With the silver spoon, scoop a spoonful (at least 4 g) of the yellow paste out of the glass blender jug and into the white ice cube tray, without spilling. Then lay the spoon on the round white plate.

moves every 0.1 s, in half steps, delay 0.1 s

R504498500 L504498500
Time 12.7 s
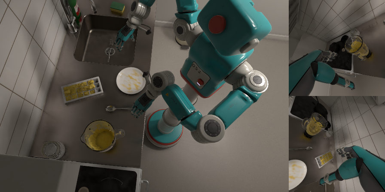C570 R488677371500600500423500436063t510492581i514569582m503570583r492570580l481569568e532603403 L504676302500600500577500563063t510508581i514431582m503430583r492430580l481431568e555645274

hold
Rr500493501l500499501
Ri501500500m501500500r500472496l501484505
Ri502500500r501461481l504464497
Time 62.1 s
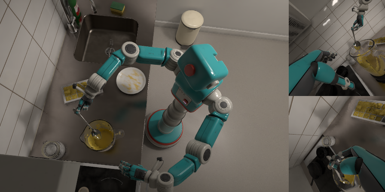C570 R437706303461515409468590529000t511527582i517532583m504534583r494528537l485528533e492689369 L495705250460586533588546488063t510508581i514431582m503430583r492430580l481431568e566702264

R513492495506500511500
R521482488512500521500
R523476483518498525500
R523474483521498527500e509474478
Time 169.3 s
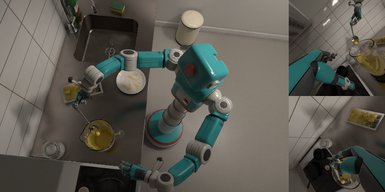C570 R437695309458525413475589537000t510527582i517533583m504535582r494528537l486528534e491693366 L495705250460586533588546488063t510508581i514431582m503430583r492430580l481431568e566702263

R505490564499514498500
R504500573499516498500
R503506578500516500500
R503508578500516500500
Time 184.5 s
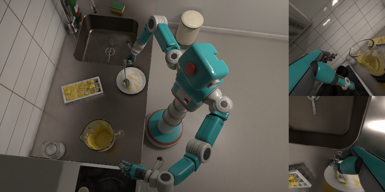C570 R480778407423530444528595512000t510527582i516533583m504535582r494528537l486528534e523701419 L495705250460586533588546488063t510508581i514431582m503430583r492430580l481431568e565701264

R501518502499500498500e457512477
R503518501
R504512500
hold
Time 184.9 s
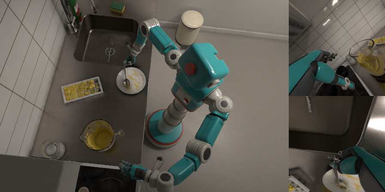C570 R480782408423531444530595511000t510527582i517533583m504534582r494528537l486528534e516703415 L495705250460586533588546488063t510508581i514431582m503430583r492430580l481431568e565701264

R504500499
hold
hold
R504482499t505526484
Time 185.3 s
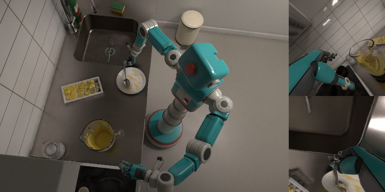C570 R480783408423531444530595511000t511527582i517534583m504534582r494528537l486528534e515704415 L495705250460586533588546488063t510508581i514431582m503430583r492430580l481431568e565701264

R502464499501498502500e523470515 Le496498501
R501452497505500509500e530464517
R501448491511500513500
R500444487516502520500
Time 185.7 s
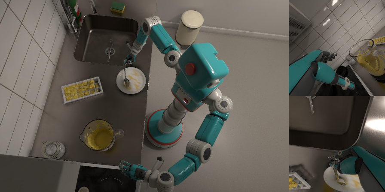C570 R480775407422530445527595514000t509527582i516533583m504535583r494528537l486528534e523696419 L495706250460586533588546488063t510508581i514431582m503430583r492430580l481431568e565701264

R500444483519502523500
R495444474518498521500i496490495m498485490e620540530
R486444467518492519500e593558515
R469440462520490518500e543548501
